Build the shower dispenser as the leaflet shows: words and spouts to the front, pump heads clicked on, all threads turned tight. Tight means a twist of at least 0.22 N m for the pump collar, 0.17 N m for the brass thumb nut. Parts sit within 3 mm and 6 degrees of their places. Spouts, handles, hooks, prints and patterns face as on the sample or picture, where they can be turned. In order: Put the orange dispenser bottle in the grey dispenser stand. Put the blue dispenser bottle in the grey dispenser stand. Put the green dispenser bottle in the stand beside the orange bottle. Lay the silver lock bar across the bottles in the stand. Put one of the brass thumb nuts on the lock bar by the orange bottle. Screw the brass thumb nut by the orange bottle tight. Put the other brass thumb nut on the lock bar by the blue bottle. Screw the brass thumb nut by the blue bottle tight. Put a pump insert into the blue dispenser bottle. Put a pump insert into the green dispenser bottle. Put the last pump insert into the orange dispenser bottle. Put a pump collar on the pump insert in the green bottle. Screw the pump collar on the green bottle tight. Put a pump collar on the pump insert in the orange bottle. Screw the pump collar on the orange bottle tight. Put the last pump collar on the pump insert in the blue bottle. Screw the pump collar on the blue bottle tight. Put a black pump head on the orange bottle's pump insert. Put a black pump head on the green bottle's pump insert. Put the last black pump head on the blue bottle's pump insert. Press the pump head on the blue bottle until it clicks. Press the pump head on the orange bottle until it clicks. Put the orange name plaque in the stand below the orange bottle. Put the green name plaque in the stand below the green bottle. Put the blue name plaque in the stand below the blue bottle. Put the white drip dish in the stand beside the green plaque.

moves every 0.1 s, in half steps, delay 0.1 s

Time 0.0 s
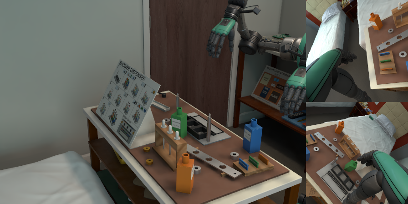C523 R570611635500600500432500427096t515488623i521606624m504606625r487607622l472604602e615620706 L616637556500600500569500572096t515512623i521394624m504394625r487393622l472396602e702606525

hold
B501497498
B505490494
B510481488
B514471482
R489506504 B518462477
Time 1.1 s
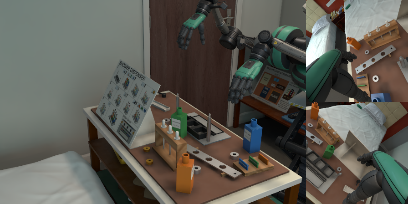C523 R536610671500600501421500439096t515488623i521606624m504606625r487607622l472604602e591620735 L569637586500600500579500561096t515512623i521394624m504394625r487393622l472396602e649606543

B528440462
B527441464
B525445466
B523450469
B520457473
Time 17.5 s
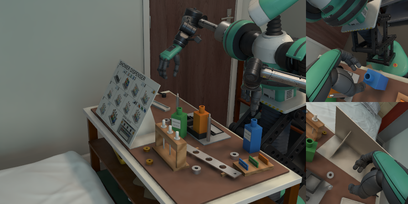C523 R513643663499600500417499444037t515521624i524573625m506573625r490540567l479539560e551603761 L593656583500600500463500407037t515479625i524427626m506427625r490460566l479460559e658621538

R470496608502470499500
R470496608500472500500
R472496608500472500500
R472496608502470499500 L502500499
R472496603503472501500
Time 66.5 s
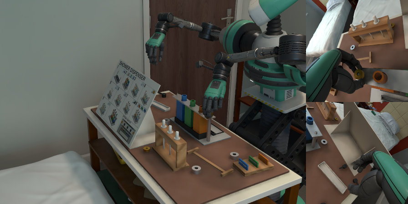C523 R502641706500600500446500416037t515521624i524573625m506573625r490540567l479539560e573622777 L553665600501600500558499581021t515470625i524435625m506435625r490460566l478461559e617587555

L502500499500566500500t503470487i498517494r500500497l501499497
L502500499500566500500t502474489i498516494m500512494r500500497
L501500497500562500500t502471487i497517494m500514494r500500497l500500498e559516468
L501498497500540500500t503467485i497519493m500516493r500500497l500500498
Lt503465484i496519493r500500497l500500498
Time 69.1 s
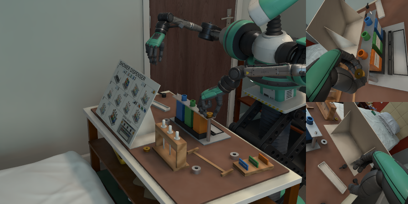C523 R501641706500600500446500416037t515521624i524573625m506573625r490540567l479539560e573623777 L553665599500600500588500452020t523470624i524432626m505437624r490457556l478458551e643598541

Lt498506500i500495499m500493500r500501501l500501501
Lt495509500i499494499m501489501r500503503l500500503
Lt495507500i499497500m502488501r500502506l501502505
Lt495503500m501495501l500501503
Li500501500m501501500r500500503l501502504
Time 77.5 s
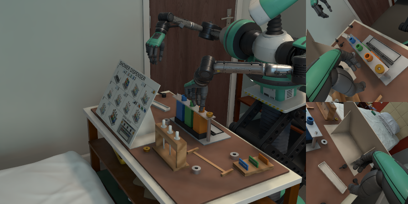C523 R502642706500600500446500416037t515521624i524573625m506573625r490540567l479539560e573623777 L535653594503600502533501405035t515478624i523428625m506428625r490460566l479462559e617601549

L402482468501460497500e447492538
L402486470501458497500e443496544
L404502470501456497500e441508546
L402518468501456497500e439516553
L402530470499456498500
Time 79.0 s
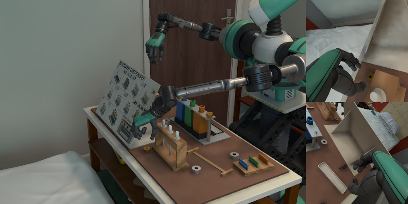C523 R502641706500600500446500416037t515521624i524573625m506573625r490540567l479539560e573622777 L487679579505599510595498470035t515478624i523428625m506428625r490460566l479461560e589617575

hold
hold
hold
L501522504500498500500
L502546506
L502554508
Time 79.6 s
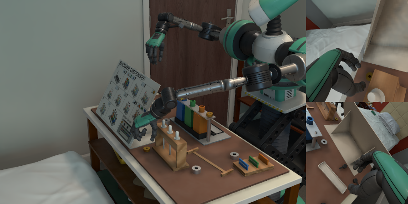C523 R502641706500600500446500416037t515521624i524573625m506573625r490540567l479539560e573622777 L488684580505599510596498471035t515478624i523428625m506428625r490460566l479461560e589619575

L500548506500498500500
L500542506
L502534506t500497500i500503500m500503500
L504520507t500495499i500502499m500502499l500500499
L505508509t501486497i500506499m500506498r500500498l500500498
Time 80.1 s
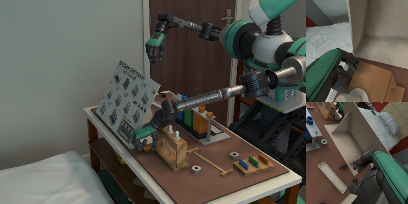C523 R501641706500600500446500416037t515521624i524573625m506573625r490540567l479539560e573622777 L488694582505599510596498472031t515476624i523430625m506430625r490460566l478461560e589625577

L504500505t500498500i500501500m500501500r500501500l501500500
Lt501493498i500504499m500504499r500500499l501500499
Lt500495499r500500497l501500497
Lt501492498i500505499m500505499
Lt501485496i499508499m500508498r500500497
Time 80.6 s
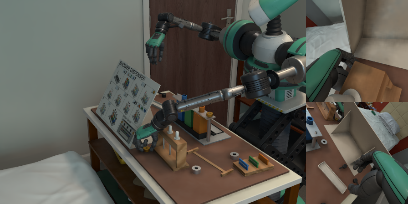C523 R502641706500600500446500416037t515521624i524573625m506573625r490540567l479539560e573622777 L488695583505599510596498472021t516470623i524433624m506434624r490460563l479461556e589625576

Lt502480493i499511498m500510497r500500497l500500498
Lt502480493l500500498
Lt501485495m500508497r500500497l500499498
Lr500499497l500499498
Ll500499498
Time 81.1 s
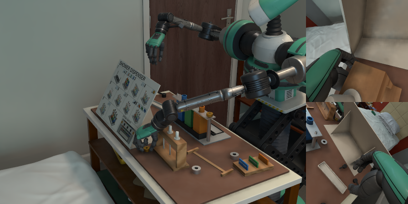C523 R502641706500600500446500416037t515521624i524573625m506573625r490540567l479539560e573622777 L488694583505599510596498472019t516469623i524434625m506436624r490460559l479460553e589625576

Li498509498m499507498r500499498l500499498
hold
L499494498
L500472487i499510497r500498499l500499499
L498446475
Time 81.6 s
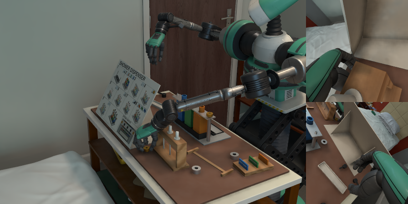C523 R501642706500600500446500416037t515521624i524573625m506573625r490540567l479539560e573622777 L488692582505599510596498472019t516468623i523434625m506436625r490459557l478458551e589624576

L500418473500494500500
L499400477500488500500e514434477
L503392489500484500500t501482494i498511497m500508497r499499500e516422478
L508392499500480500500t501479493i498512496m500510496e522418478
L522394510500476500500t502477491i498514495m500511495e536408474
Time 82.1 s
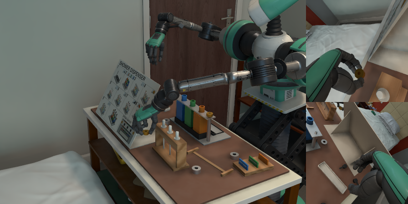C523 R501641706500600500446500416037t515521624i524573625m506573625r490540567l479539560e573622777 L489666577503599510599499483018t516468623i523434625m506436625r490457556l478458551e594606570

L543406518500474500500
L567428527499472498500t502475491i498515496m500511496e569408465
L587450535501474497500e578426460
L597470540502476499500e580446460
L598480544500478500500e577460465
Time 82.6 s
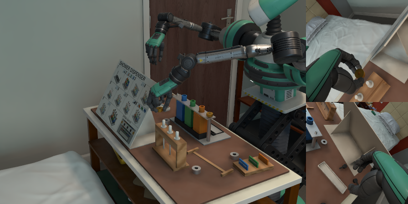C523 R502641706500600500446500416037t515521624i524573625m506573625r490540567l479539560e573622777 L507649585500599511600499508018t516468623i523434626m506437625r490457556l478458551e612584560

L595490554499478498500e561474474
L586490565501476497500e544476488
L570494581501474497500
L551500593499472498500
L529508604499474498500
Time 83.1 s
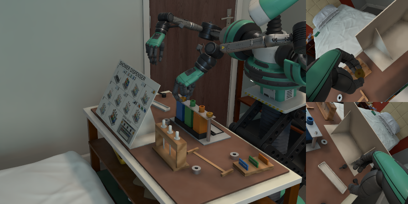C523 R502641706500600500446500416037t515521624i524573625m506573625r490540567l479539560e573622777 L528647603498599511595499531018t516468624i523434626m506437625r490457556l478458551e622574560

L509512608502476499500e447468571
L495514609502476499500e436474583
L489514609499478498500e429498579
L487514609500478500500e427516574
L488518607502478499500e434518582
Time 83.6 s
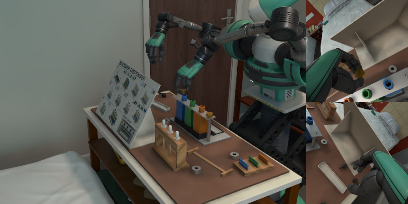C523 R502642706500600500446500416037t515521624i524573625m506573625r490540567l479539560e573622777 L527651633496599510586499552018t516468624i523434626m506437625r490457556l478458551e604571581

L486514607502480499500e443516592
L489518602500480500500e441538580
L491530576501482502500e445558551
L494538546503486501500e457560529
L498528520502492499500t501476491e476540510
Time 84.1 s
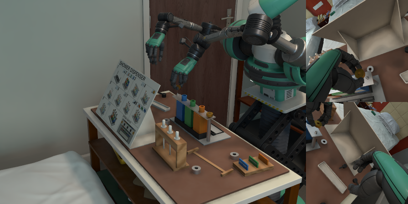C523 R502642706500600500446500416037t515521624i524573625m506573625r490540567l479539560e573622777 L524658656494599510575498566018t516468624i523434626m506437625r490457556l478458551e589582598

Lt500483494i499512496m500508497
L502498499501500502500t499484495i499511497m500507497
hold
Lt500483494
L499502498
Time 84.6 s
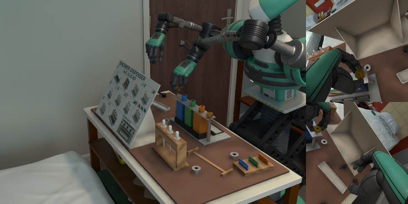C523 R502641706500600500446500416037t515521624i524573625m506573625r490540567l479539560e573622777 L524659656493599510575498567018t514469624i524435625m506436625r490457556l478458551e588584598

L500510494499498503500
L501516491497498505500e496512493
L503518495497500505500t502482494e491524490
L501516497499504503500e491526486
L499512498500522500500e497530463
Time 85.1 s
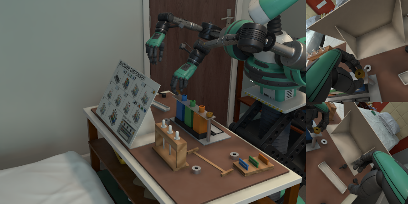C523 R502642706500600500446500416037t515521624i524573625m506573625r490540567l479539560e573622777 L525663655491599508575501566018t514469624i524435625m506436625r490457556l478458551e587588596

L497504499500544500500e501538443
L497502497500554500500t503479493i498511496m500509497e507540431
L497504497500556500500t503477492i498513496m500510496
L497504497500556500500t503474490i498514495m500511496
L496504499500558500500m499510496
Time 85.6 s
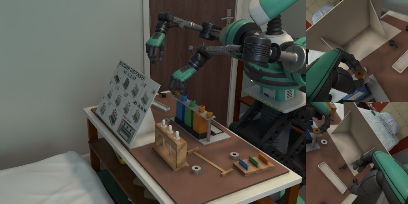C523 R502641706500600500446500416037t515521624i524573625m506573625r490540567l479539560e573622777 L524663655496599512597501526018t516469624i523435625m506438624r490457556l478458551e590596581

L496504499500558500500e518510458
L496502499500552500500
L496502499501532502500
hold
L497502499500504500500
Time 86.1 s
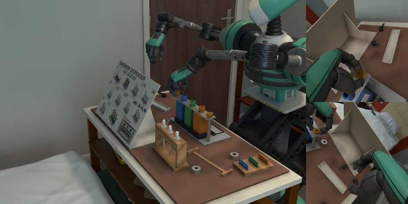C523 R502641706500600500446500416037t515521624i524573625m506573625r490540567l479539560e573622777 L524663655499599513600502490017t516469624i523435625m505439624r490457556l478458551e593598574

hold
hold
L498504501t500480493i499510497m500506498
Lt500493498i500504499m500502499
Lt500501500i500499500m500499500
Lt500501500i500499500m500499500
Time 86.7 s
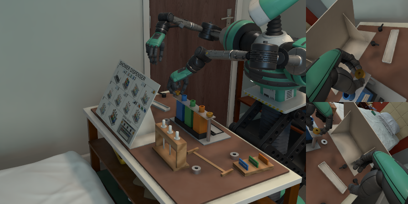C523 R502641706500600500446500416037t515521624i524573625m506573625r490540567l479539560e573622777 L524663655500599513599502490020t517471624i524435625m505438624r490457556l478458551e593598574

Lt500501500i500498500m500498500
L500502500t500501500i500497500m500497500
Lt499505500i500494500m500493500r500501501l500501501
Lt499509500i500492500m500491501r500500503l501503503
Lt499508500i500495500m501492501r500501504l501503504
Lt499504500r501503505l501501505
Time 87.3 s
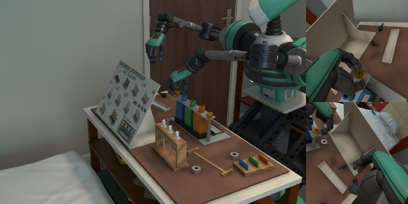C523 R501641706500600500446500416037t515521624i524573625m506573625r490540567l479539560e573622777 L524664655500599513599502489036t516479624i524427625m505429625r490457558l478460553e593598574

Lr500502505l500500503
Lr500501504l500500502
L500500500497494499500r500500503l500500502
L500498506486468496500r500500502
L497496511475440495500r500500502l501500502e466468591
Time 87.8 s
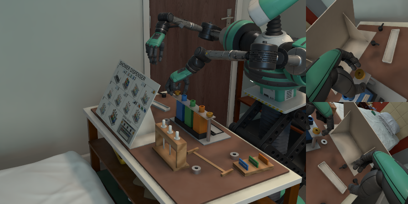C523 R502641706500600500446500416037t515521624i524573625m506573625r490540567l479539560e573622777 L524664654500599511600500494040t515481624i524426625m506426625r490460565l478461558e591597578

L497496511480426498500e463492587
L499498504491428499500e468536558
L501500497497454499500
hold
hold
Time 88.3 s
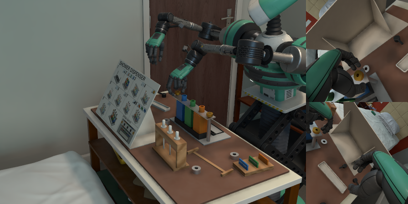C523 R501641706500600500446500416037t515521624i524573625m506573625r490540567l479539560e573622777 L523663655501600500589500545040t515481624i524426625m506426625r490460566l479461559e585599591

hold
hold
hold
L492498496e497516497
L486498490e498520492
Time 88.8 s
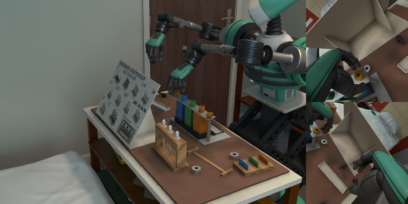C523 R502641706500600500446500416037t515521624i524573625m506573625r490540567l479539560e573622777 L523663655500600499589500545040t515481624i524426625m506426625r490460566l479461559e584600591

L488500476e502524479
L493498466
L485500465t499497500
L468500472t499494500
L458500493501498502500t500492499e492520513
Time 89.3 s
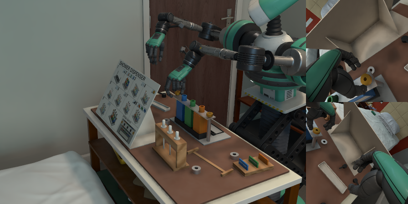C523 R502641706500600500446500416037t515521624i524573625m506573625r490540567l479539560e573622777 L520663649501600500589500545046t513487625i524426625m506426625r490460566l479461559e585604587

L459500515t503491499e486530528
L477500535t504493499e486532534
L499502544t505497500e488530533
L520500538t503500501e493518519
L536502522t501503501
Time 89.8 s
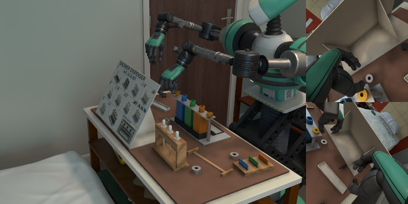C523 R501642706500600500446500416037t515521624i524573625m506573625r490540567l479539560e573622777 L514663655500600500589500545034t516475623i524426625m506426625r490460566l479461559e582611593

L538500500t499505501
L534500481t497507501
L521500466t495507501
L506502458t492504500
L483502461t492499499
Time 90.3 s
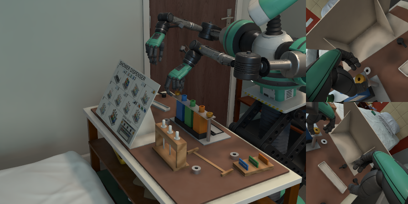C523 R502641706500600500446500416037t515521624i524573625m506573625r490540567l479539560e573622777 L522663653499600500589500546044t519485625i524426625m506426625r490460566l479461559e584612587

L467502471t494497499
L458500493t497495499
L459500515t500494500
L477500533t504494500
L501500544t506496500e490494535
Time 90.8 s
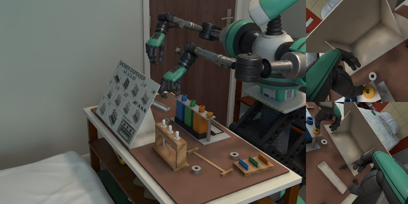C523 R502641705500600500446500416037t515521624i524573625m506573625r490540567l479539560e573622777 L513663650500600500589500546039t508480624i524426625m506426625r490460566l479461559e583613591

L523500539t507500501
L535500524t506505501
L541502504t503509502
L537502484t499510501
L523500467t496509501
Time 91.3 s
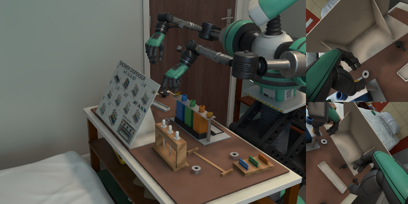C523 R501642706500600500446500416037t515521624i524573625m506573625r490540567l479539560e573622777 L519663656499600500589500545035t521477624i524426625m506426625r490460566l479461559e583612590

L506500458t493506500
L485502461t493501500
L468502472t494497500
L460500492t497494500
L461500515t500491500
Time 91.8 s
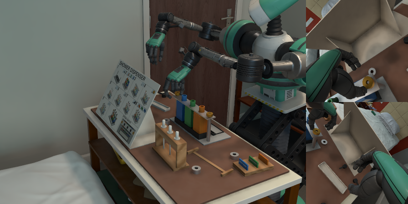C523 R502641706500600500446500416037t515521624i524573625m506573625r490540567l479539560e573622777 L517664648500600500589500546048t510489624i524426625m506426625r490460566l479461559e584612587

L475500533t505491500e488494540
L498500545t508494500
L521500539t509499500
L536502526500500500500t507504501
L541502504t503508501
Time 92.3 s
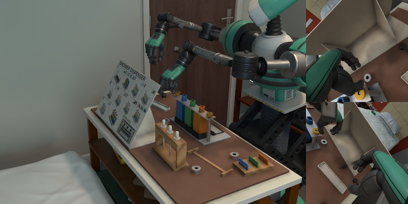C523 R501642706500600500446500416037t515521624i524573625m506573625r490540567l479539560e573622777 L515664656500600500589500545031t517473623i524426625m506426625r490460566l479461559e582612593

L536500482t499509501
L521500468t497508501
L504500461t494505501
L484500463t493500500
L468502472t493496500
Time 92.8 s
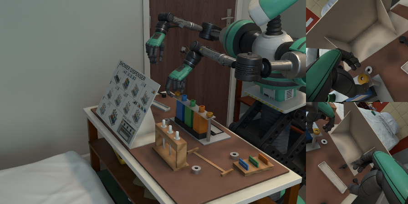C523 R502641706500600500446500416037t515521624i524573625m506573625r490540567l479539560e573622777 L521664651500600500589500545046t518487625i524426625m506426625r490460566l479461559e584612586

L457502491t496493499
L458500513t500491499e491494530
L475500533t504492500
L498498545t508494500
L522498541t508499501
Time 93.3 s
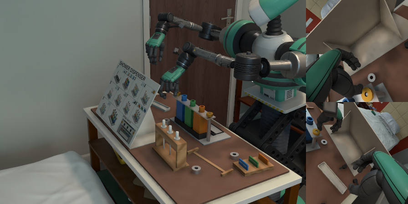C523 R501641705500600500446500416037t515521624i524573625m506573625r490540567l479539560e573622777 L513664652500600500589500545035t510476623i524426625m506426625r490460566l479461559e582612592

L536500526t506504501
L539502502t503508501
L537500486t499509501
L530500488t496508501
L522500497t493506501
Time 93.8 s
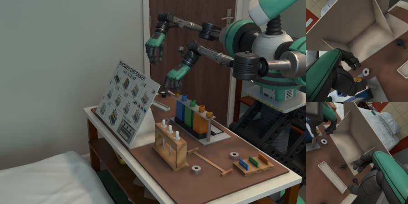C523 R502642706500600500446500416037t515521624i524573625m506573625r490540567l479539560e573622777 L521664655500600500589500546039t521480624i524426625m506426625r490460566l479461559e583612590

L512500505t496502500
Lt498499500
hold
Lt500498500
L499500498
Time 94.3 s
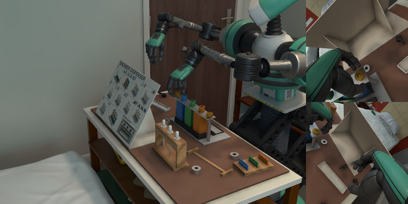C523 R502641706500600500446500416037t515521624i524573625m506573625r490540567l479539560e573622777 L523664656500600500589500545040t515481625i524426625m506426625r490460566l479461559e583612589

L492500494
L486502490
L489502480
L495500472
L490500468e508492479
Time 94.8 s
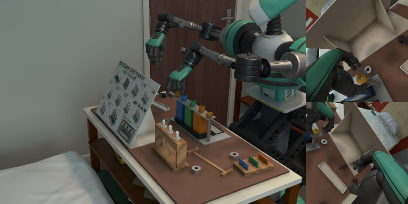C523 R502641706500600500446500416037t515521624i524573625m506573625r490540567l479539560e573622777 L522664652500600500589500545044t516485625i524426625m506426625r490460566l479461559e584613587

L481500468t499495499
L486500471t500493499
L500500481
L520500504t500498500
L533498525t500501500
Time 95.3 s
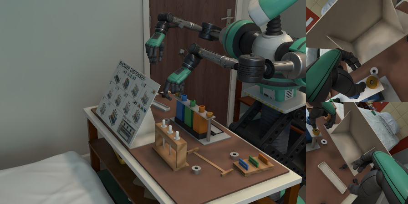C523 R501642706500600500446500416037t515521624i524573625m506573625r490540567l479539560e573622777 L521665647500600500589500546038t515479624i524426625m506426625r490460566l479461559e585612583

L523498545
L505500549500496500500t500499500i500502500m500502500
L496500533500466500500t500495500r500500499
L497500509500436500500t500499500i500501500m500501500r500501500e482500569
L503500503500422500500t500495499i500502500m500503499r500500499
